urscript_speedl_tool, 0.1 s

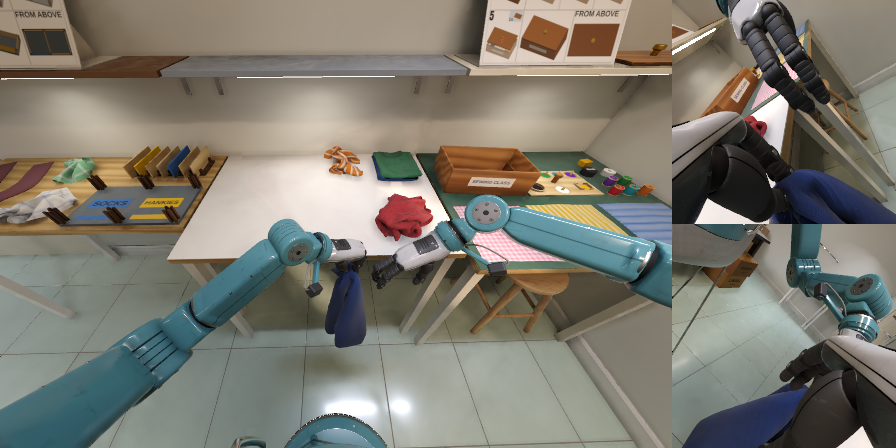R 143 459 262, -18 98 -3, -97 -18 -15, 78, tips 15 0 124, 21 93 126, 4 93 125. L 44 495 315, 16 98 8, -88 17 -45, 0, tips 3 -39 123, 20 -43 123, 7 -55 127. Base. Head -1 46. Camera 1339, 0 72 70, 100 0 0

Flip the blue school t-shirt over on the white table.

speedl(in_tool([0.000, 0.000, 0.000, 0.00, 0.00, 0.00]), a=5) # right
rq_move(47) # right
set_thumb([0.000, 0.000, 0.000]) # right
set_index([0.000, 0.000, 0.000]) # right
set_middle([0.000, 0.000, 0.000]) # right
speedl(in_tool([0.000, 0.000, 0.000, 0.00, 0.00, 0.00]), a=5) # left
rq_move(255) # left
set_thumb([0.000, 0.000, 0.000]) # left
set_index([0.000, 0.000, 0.000]) # left
set_middle([0.000, 0.000, 0.000]) # left
set_base([0.000, 0.000, 0.00])
set_head([0.00, 0.00])
